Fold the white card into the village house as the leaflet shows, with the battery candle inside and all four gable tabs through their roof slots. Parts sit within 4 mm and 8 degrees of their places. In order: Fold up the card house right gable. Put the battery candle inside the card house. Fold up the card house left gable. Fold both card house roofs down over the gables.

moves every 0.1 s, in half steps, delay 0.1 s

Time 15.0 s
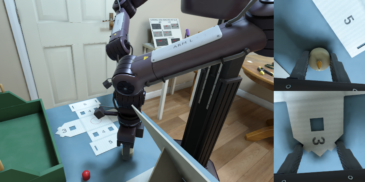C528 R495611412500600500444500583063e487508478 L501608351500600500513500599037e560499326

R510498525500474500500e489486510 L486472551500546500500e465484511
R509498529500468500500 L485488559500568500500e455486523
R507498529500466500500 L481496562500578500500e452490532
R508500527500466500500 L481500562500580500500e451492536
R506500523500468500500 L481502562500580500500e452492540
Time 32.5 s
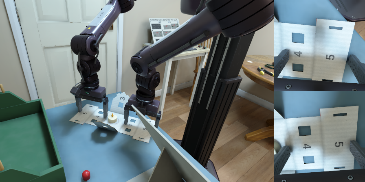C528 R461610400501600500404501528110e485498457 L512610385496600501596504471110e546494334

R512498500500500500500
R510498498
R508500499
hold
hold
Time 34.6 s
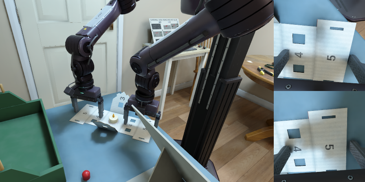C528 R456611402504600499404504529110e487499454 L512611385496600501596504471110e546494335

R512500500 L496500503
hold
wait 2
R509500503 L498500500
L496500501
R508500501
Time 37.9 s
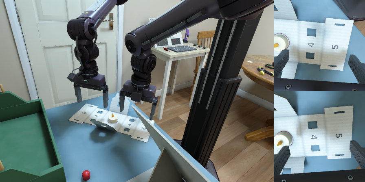C528 R462597400504600499404504529110e480491463 L507596387496600501596504471110e544487332

R492516503 L512516496
R491522505 L512522496
R493524505 L512524498
R494522503 L512524500
R494520503 L510522498
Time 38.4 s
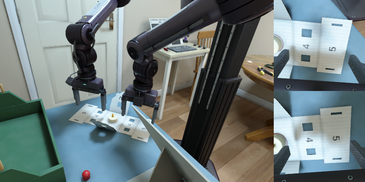C528 R459602401504600499404504529110e482494460 L509601386496600501596504471110e545489333

R495518505 L508518499
R497514509500496500500 L507514495500496500500
R496510513500492500500 L507510491500490502500
R499508518500482500500 L505510483500482502500
R500508528500472500500 L504510475500474502500
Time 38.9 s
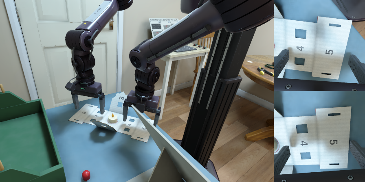C528 R458607402505600499404505526110e484496458 L511606384495600501597505475110e547492332

R502510536500468498500 L501510467500466502500e516504487
R504510538499466496500 L498512464500464502500
R506508540500464498500 L498510464500464502500
R507504535500464500500 L499506468500466502500
R506502523500478500500 L499502480500478502500
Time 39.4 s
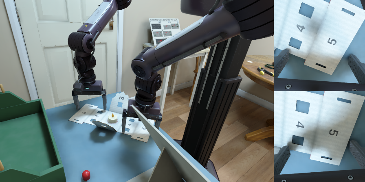C528 R458610412506600501401506492110e481495465 L511610374493600500599507509110e553494328

L501500494
hold
hold
R500496500500506500500 L503496504498508500500
R498494500500514500500 L503494506498516498500
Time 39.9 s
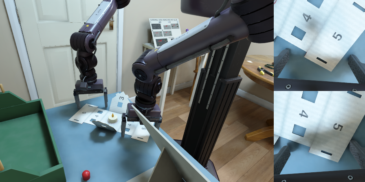C528 R458610414506600501401506485110e481494466 L510610373493600499599507515110e554494327

R497494496498524500500 L498494512500524498500
R499496492498530502500 L492498515500528498500
R500498488500532502500 L495500517500532498500
R502500484500532502500 L499500518500534498500
R504502485500532502500 L500502516500532498500e476492516
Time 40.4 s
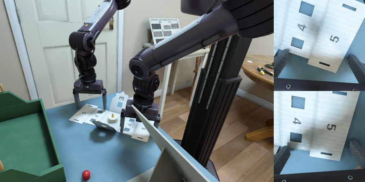C528 R457610412506600499401506508110e481496466 L509609376495600500600505492110e550493330

R506504487500528502500e507506483 L500504514500528498500
R505504491500518502500 L498504510500518500500
R505502495500508500500 L497504509500508500500
R508502499 L497504505
R510502498 L496502503
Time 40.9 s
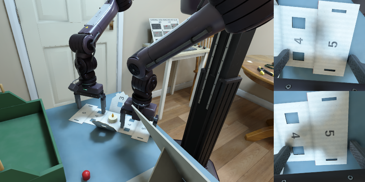C528 R458611409504600499404504529110e483498463 L508611379496600501596504471110e546492333

R512502500 L496500503
R512500500 L494500503
R508502501500500498500
L496502503
L496500503
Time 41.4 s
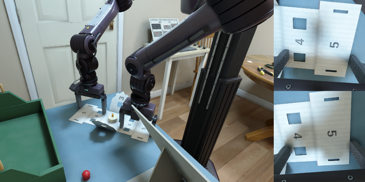C528 R458611408503600499405503530110e483498463 L508611379497600501596503471110e545493334

R508500501
R508498501 L496496503
R508496501
R508492501 L496492503
R508490499 L496488503
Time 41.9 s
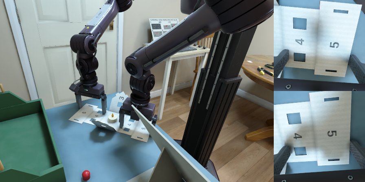C528 R459611408503600499405503530110e483498464 L508611379497600500596503471110e545493334

R508488499 L496486503
R508488499 L496488503
R508490499 L496490503
hold
hold
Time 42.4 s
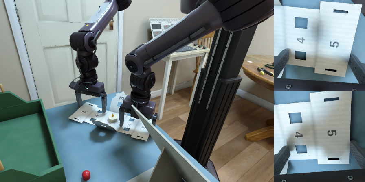C528 R459609409504600499405504530110e482497465 L508608379497600501595503470110e545491333

hold
R508500501498492498500 L498498498500492502500
R507500505498486498500 L497498496502488502500
R507500505490488502500 L495498497510490500500
R507500503482494503500 L496498499518494497500
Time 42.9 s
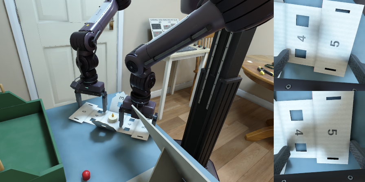C528 R459609409504600498403504524110e481496466 L508608379497600502597503475110e546492332

R509500503478498503500 L498498500522496497500
R508500501476498504500 L496500503524498496500
R508500499476498504500 L496500503524498496500
R506500497478500503500 L496498503520500499500
R507500495486506502500 L497498505514506500500
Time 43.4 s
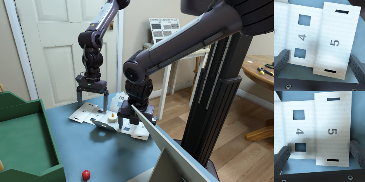C528 R459609410499598479403504523110e479497481 L508609378502598521597503478110e551492328

R507500491492512501500 L497498509506514501500
R504500489498516498500 L500498510502518502500
R501498494502516498500 L504498510498516500500
R499498496510510496500 L505500503490510504500
R500500500516504496500 L504500501483504507500
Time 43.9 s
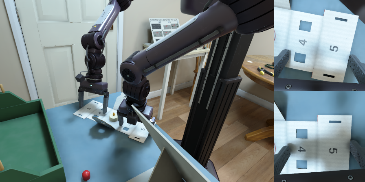C528 R459610408496597478407505535110e481499482 L507609380504597522594504465110e549492330

R502500498519500493500 L502500502479500509500
R502500502523498490500 L502500500479498509500e482496515
R502498502521498493500 L502502498479498507500
R502498502517498495500 L500500498481498507500
R505498505512492496500 L500500498488492504500
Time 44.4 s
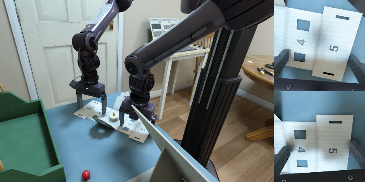C528 R459610407503600494407505535110e482498469 L507610380497600505593504465110e546491332

R505498509506486499500 L499500496496486501500
R504500514502480500500 L501500492498480500500
R504498514500476500500 L500498488500476500500
R501498508500484500500 L501498492500484500500
R503498504
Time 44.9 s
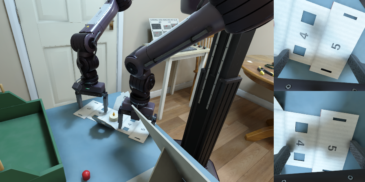C528 R460610410505600499402505520110e482498466 L507610378496600501598504480110e546492333

hold
hold
R494496503500506502500 L507498505500506502500
R490494504500512502500 L511496508502514502500
R494496503500522500500 L515496516502522500500
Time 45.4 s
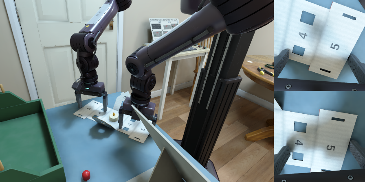C528 R459610410504600499403504522110e482497466 L508610378495600501597505478110e547492332

R498500502500528500500e503502495 L516500524500526500500
R502502502498528500500 L512502528500526500500
R504502499498522500500 L508504525500524500500
R506504499500512500500 L505504517500514500500
R508504499 L499504508
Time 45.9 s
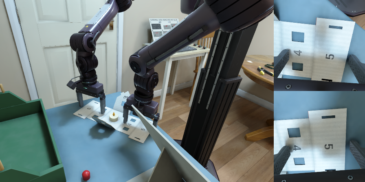C528 R458610410504600498410504543110e482498467 L510610384496600502590505456110e545492334

R510502498 L496502503
R510500496 L494500503
R510500498 L494500503
R510500498 L496500503
R508500499
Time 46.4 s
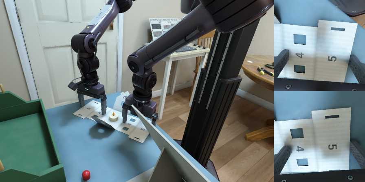C528 R459611409503600498410504544110e483499467 L509611385497600502590504456110e544493336

hold
R508498499 L498498502
R508496499 L498496502
R505496503500498498500 L500496510500498502500
R503496508500496498500 L499496520500494502500
R500496514498492498500 L499496533500492502500
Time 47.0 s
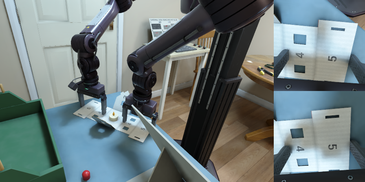C528 R459611410503600499410504543110e482499467 L509610386497600502590504457110e543493336

R499496518498488500500 L498496541500490502500
R499498522500488500500 L497498543500490502500
R499498520500490498500 L499498543500488502500
R499498518500490498500 L498498541500488502500e486508526
R499498518500488498500 L496498541500490502500
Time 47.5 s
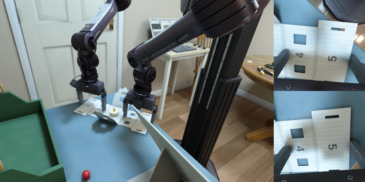C528 R457611415503600498406504535110e481498471 L510610397496600501594504466110e541497341

R499498520500488498500 L496498541500490502500
R501498520500488500500 L499496543500488502500
R501498520500488500500 L498496541500488502500
R501498520500490498500 L496498539500488502500
R501498518500490498500 L496498541500490502500
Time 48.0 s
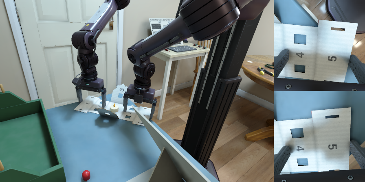C528 R456611421503600499403503524110e480496475 L510610408496600501597504476110e539500349

R501498518500488498500 L496498539500490502500
R500498516500490498500 L497498533500490502500
R502500512500494500500 L498498525500492502500
R503500506500496500500 L500498512
R502498502 L503498504
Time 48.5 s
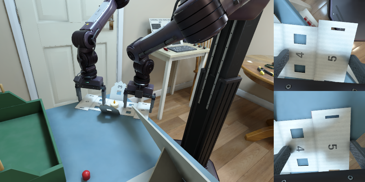C528 R454611425503600499402504517110e479495478 L509610416496600500599504483110e537503356

R498496500 L506498499
R496494501 L510496496
hold
R500498500 L504498499
hold
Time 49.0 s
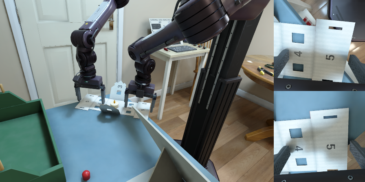C528 R454610425504600499401504516110e479495478 L510610416495600500599505484110e538503355

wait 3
R504496499 L504500497
hold
L504498497
hold
hold
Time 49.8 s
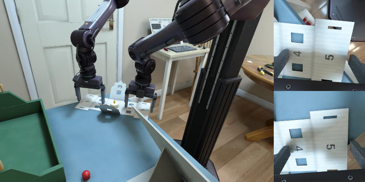C528 R454610425504600499401504516110e479495478 L511610416495600500599505484110e538503355

hold
L501496496502500498500
L500492490501500496500
L492494477499500496500
L481498467499500496500
L468500466499500496500
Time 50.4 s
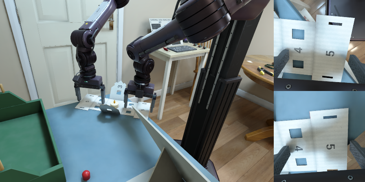C528 R454610425504600499401504516110e479495478 L510609414498600501599502484110e538502354

L462498476
L458498488
L459498498
L468498505
L479498507
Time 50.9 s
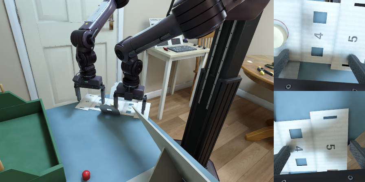C528 R454610425504600499401504516110e479495478 L499609408500600501599500483110e535500356

L491498509
L501500508
L503500508
L503498508
hold
